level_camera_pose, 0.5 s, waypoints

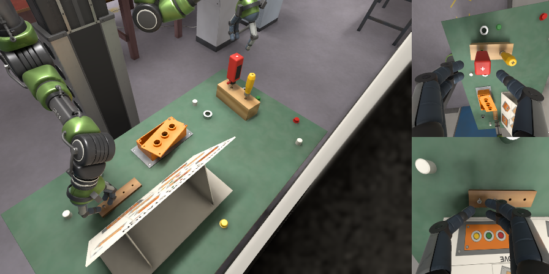R -268 703 274, 4 100 6, 59 -7 81, 18, tips 0 -18 145, 12 17 146, -12 16 146. L 158 474 811, 0 100 0, 55 0 -84, 58, tips 0 38 145, 12 -37 147, -12 -37 147. Base. Camera 1604, 5 79 61, 100 -6 0
R433676318504600506559493581018t500500500i500500500m500500500 L539619453500600500555500416058t500500500i500500500m500500500 B500500500

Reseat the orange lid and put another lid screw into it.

R433681319504600506559493581017
